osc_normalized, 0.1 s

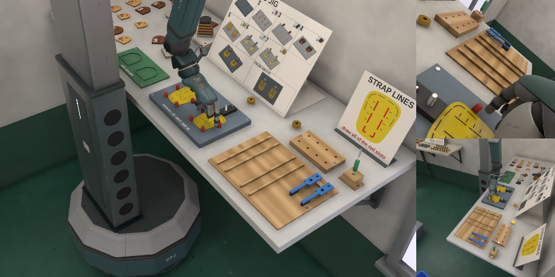R 109 -359 865, 7 1 -100, -2 -100 -1, 52, tips 15 1 125, 15 93 125, 6 43 74. Base. Camera -584 -1285 1823, 44 59 -67, 81 -59 2

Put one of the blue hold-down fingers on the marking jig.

[0.000, -0.001, 0.055, 0.000, 0.000, 0.000, -0.10, 0.000, 0.000, 0.000, 0.000, 0.000, 0.000, 0.000, 0.000, 0.000, 0.000, 0.000, 0.000]
